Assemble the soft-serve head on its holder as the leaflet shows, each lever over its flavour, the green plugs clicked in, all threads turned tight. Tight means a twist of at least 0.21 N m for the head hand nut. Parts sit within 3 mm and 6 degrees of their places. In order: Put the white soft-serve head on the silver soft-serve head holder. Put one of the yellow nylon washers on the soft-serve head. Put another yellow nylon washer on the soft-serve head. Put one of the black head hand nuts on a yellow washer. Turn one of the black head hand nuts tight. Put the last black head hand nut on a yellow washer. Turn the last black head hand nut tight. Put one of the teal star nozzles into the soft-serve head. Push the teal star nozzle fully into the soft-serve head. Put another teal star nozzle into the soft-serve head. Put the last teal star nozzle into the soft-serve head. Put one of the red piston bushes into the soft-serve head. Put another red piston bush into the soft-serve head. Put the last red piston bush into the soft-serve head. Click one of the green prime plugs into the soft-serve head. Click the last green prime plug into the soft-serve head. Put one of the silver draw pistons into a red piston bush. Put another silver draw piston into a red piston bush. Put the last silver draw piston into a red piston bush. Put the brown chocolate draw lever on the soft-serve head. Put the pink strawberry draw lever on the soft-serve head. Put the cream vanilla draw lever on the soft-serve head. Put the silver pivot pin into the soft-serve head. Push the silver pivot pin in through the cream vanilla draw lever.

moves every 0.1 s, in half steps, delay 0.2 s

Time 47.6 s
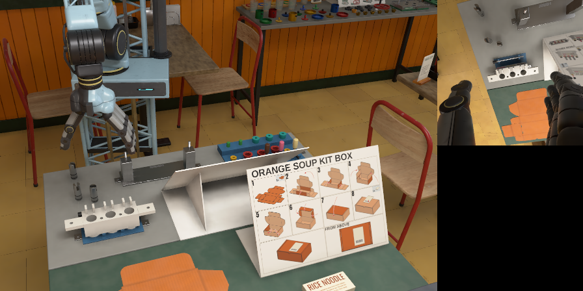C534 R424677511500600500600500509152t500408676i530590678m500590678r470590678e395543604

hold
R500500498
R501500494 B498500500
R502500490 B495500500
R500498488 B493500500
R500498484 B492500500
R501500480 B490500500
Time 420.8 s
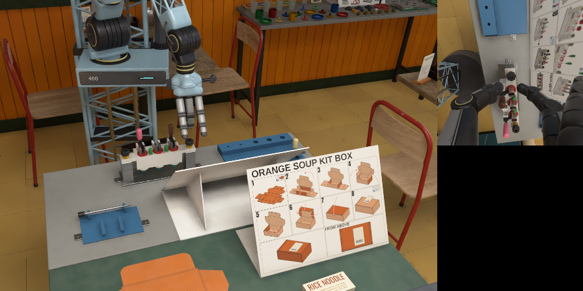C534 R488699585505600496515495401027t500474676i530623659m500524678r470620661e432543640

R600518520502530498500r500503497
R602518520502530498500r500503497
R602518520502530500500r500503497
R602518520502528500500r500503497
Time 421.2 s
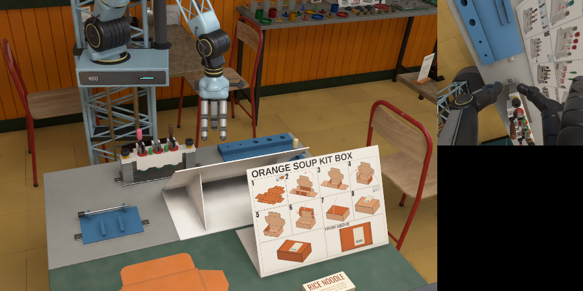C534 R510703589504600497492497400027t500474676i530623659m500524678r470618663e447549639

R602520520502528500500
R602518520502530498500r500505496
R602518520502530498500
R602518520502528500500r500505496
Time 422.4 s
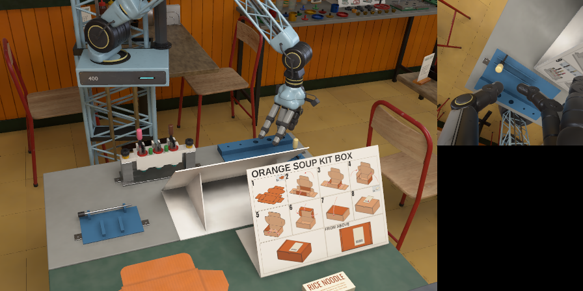C534 R576716602499600500432500427027t500474676i530623659m500524678r470621660e492582646

R506514499
R500506500
R498502500
hold
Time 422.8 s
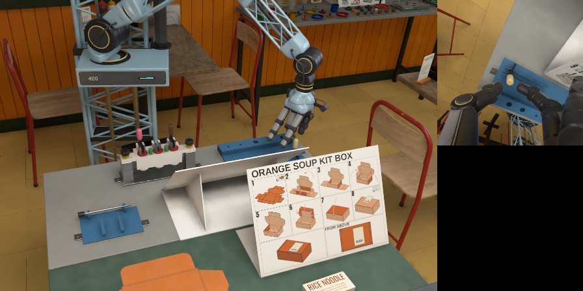C534 R581720604499600500429500430027t500474676i530623659m500524678r470621660e495585646

hold
hold
hold
hold
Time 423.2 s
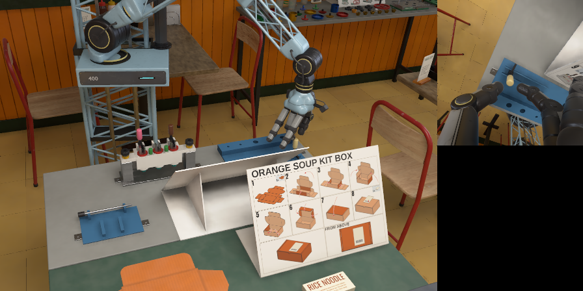C534 R581720604500600500429500430027t500474676i530623659m500524678r470621660e495585646

R498516502
R497532504
R500538502
R500532500
R498520500
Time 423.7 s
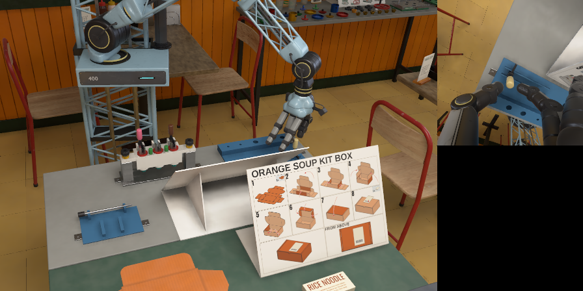C534 R581726604500600500429500430027t500474676i530623659m500524678r470621660e496588645

hold
hold
Rt500502500i500502498m500498500r500503497
Rt500505500m500495500
Rt500505500
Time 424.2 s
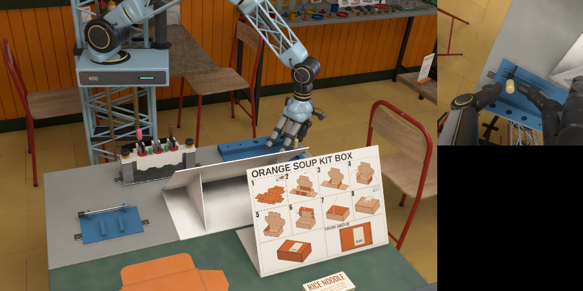C534 R581728604500600500429500430026t500474676i530623659m500524678r470621660e497589645

Rt500505500m500495500r500504496
Rt500505500m500495500
Rt500505500m500495500
Rt500502499m500497499
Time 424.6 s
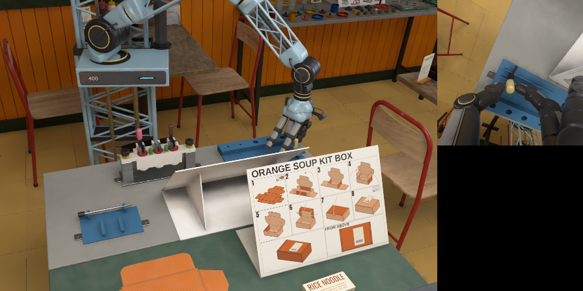C534 R581728604500600500429500430015t500480676i530622660m500518678r470620661e497589645

Rt500505497i500500499m500491496r500502498
Rt500509496i500496503m500484493r500498501
Rt500511496i500493506m500483493r500495504
R500496500t500511496i500494505m500483493r500494505
R494478499i500495503r500496503
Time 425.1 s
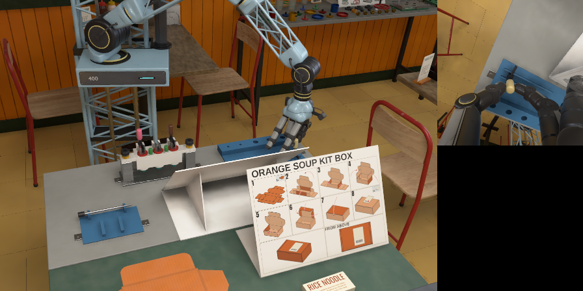C534 R581728604500600500429500430012t500481675i530616664m500517678r470616664e497589645

R484460498i500495503r500497502
R451454492r500497502
R417458485
R400460480i500504497r500497502
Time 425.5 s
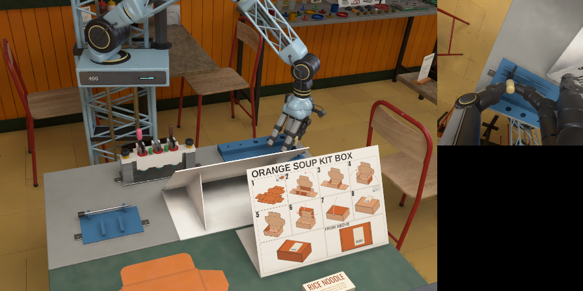C534 R578723604500600500429500430012t500481675i530605672m500517678r470610669e493583645

R398460482500500502500
R401462483
R401462483
R400462480500500502500
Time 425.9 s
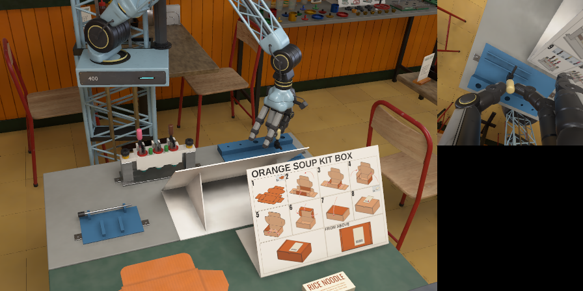C534 R557714600500600500429500430012t500481675i530602674m500517678r470607671e479568645

R400462482
R400462482500500502500
R400462482
R400462482
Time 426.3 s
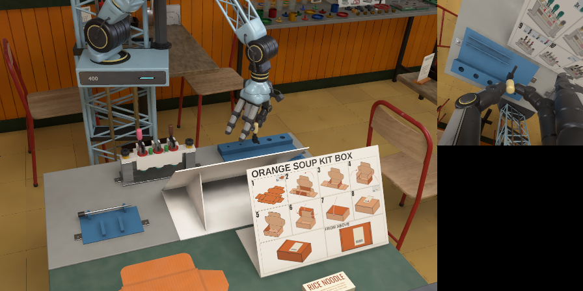C534 R536706596500600499429500430012t500481675i530602674m500517678r470607671e465556646

R401462483499500504500
R401462483
R402462481
R402462481
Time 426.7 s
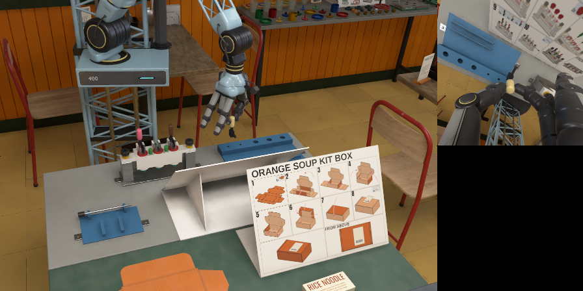C534 R515698592499600499429499430012t500481675i530602674m500517678r470606671e450547648

R401462483500500502500
R401462483
R400462482
R402464481
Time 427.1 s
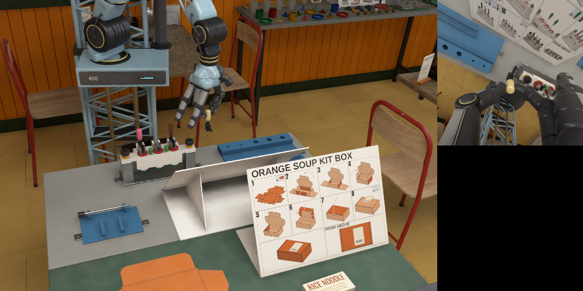C534 R493690588499600498429498430012t500481675i530602674m500517678r470606671e434540652

R402464481
R401466483500500502500
R401472483
R411502484499498504500
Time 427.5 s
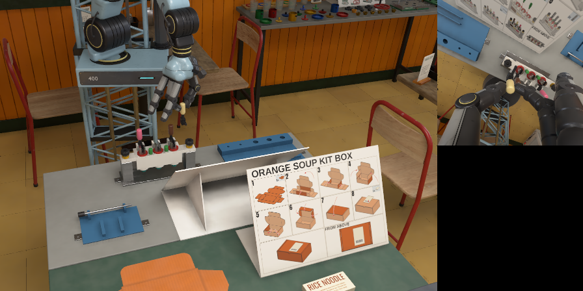C534 R472682583499600498429498430012t500481675i530602674m500517678r470606671e420536657

R431536487
R461566490500500502500
R483578495
R494566499
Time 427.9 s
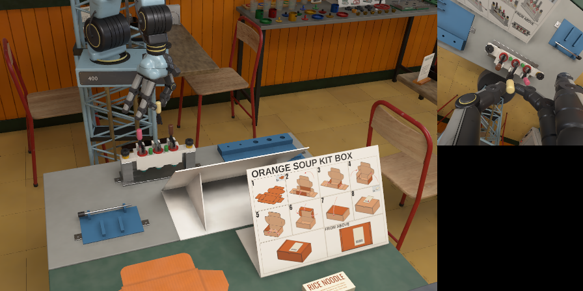C534 R455685580498600498430498429012t500481675i530602674m500517678r470606671e418536655

R498546500
R500524500
R500510502
R502502500
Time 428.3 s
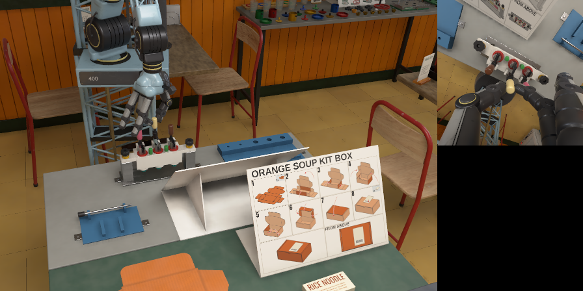C534 R453698580498600498429497429012t500481675i530602674m500517678r470606671e424538648

R500500500
hold
hold
hold
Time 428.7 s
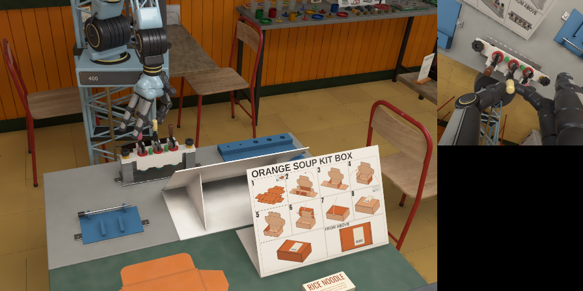C534 R453698580498600498429497429012t500481675i530602674m500517678r470606671e424539648

R500500500
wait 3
R500502502500502500500
R501504504
R501506504
R500508502
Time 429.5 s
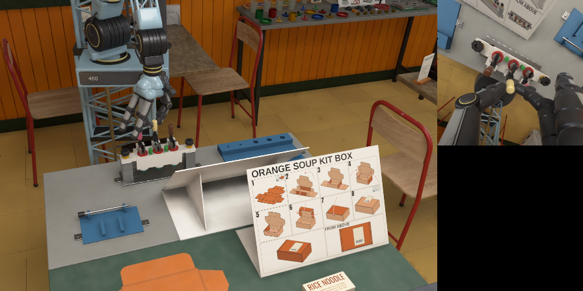C534 R453699580498600498429497430012t500481675i530602674m500517678r470606671e425539648

R498510502
R500510500
R500510500
R500510500
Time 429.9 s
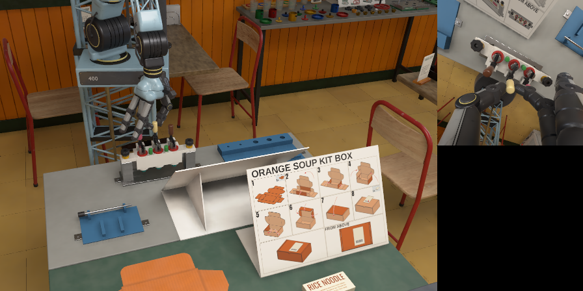C534 R453701581498600498429497430012t500481675i530602674m500517678r470606671e426539647

R500512500
R500512500
R498510500
R498510500
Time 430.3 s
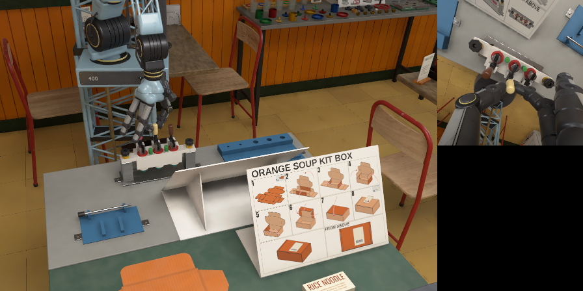C534 R454703581498600498429497430012t500481675i530602674m500517678r470606671e427540645

R500510500
R500510500
hold
R500498500
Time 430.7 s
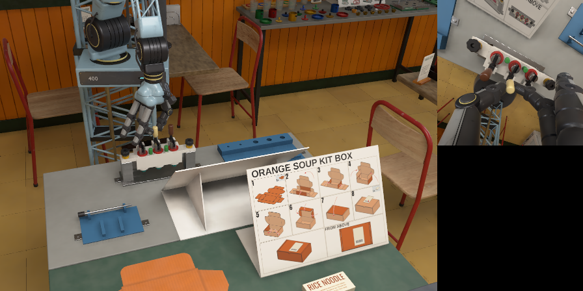C534 R454705581498600498429497430012t500482675i530602674m500517677r470606671e428541643

R500500500
hold
hold
hold
hold
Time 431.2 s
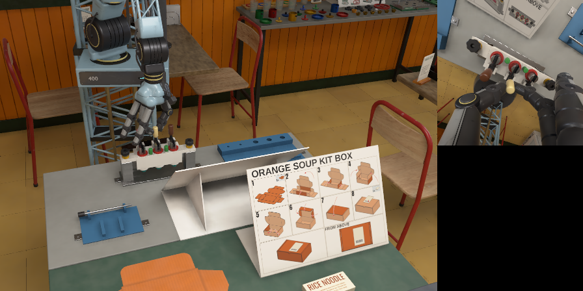C534 R454705581498600498429497430012t500482675i530602674m500517678r470606671e428541643

Rt500508497i500505497m500487495
Rt500503499i500502499m500496498
Rt500499500i500501500m500501500
Ri500499501
Rt500499500
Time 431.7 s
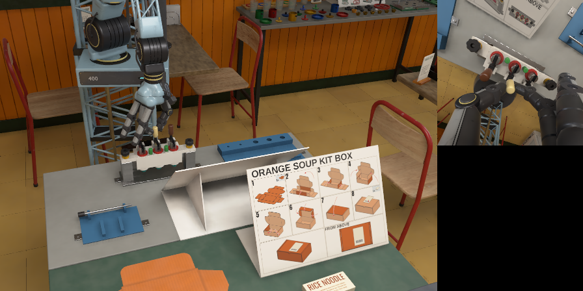C534 R454705581498600498429497430014t500481675i530603673m500518678r470606671e428541643

Rt500499500m500500499
Rt500496500i500504498m500503500r500503498
Rt500495500m500504500
Rt500496500
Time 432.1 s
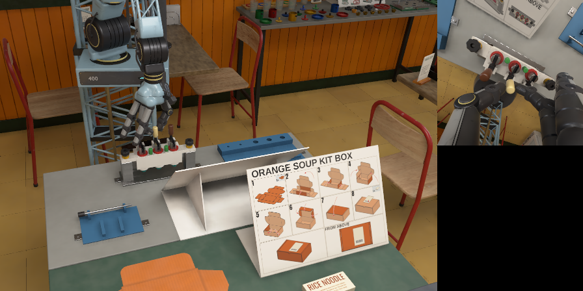C534 R453705581498600498429497430017t500479675i530601674m500519677r470607671e428541643

Ri500511492r500509494
R500496500i500514489r500509493
R498474500500502500500i500515489r500512490
R495454495500506500500t500499500i500511491m500501500r500509492
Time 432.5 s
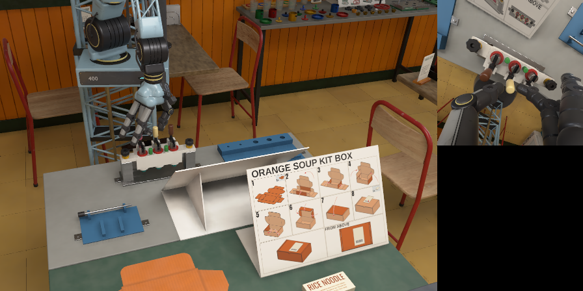C534 R454705581498600498429497430024t500475675i530612667m500523678r470614666e428541643

R485452479500516500500i500507495r500507494
R475466464500528498500
R469488455500536498500
R465506454500538500500
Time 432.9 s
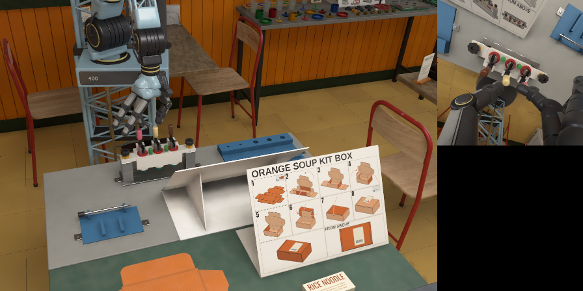C534 R450696577498600498421497439026t500475676i530624657m500523678r470624658e423538648

R467518452500538500500i500502498
R469520453500538500500i500502498
R465520454498538500500
R465518454498538500500i500503497
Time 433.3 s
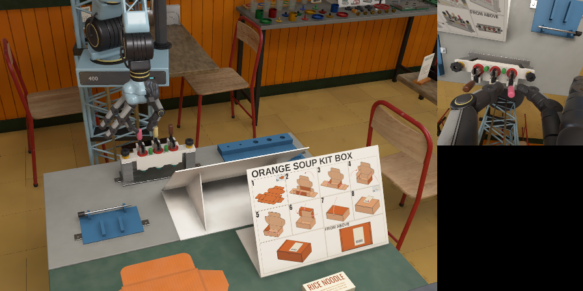C534 R443699566498600499407498464026t500475676i530623659m500524678r470624657e426541641

R465520454500538498500i500503497
R467520452500538498500
R467520452498538500500
R467518454498538500500
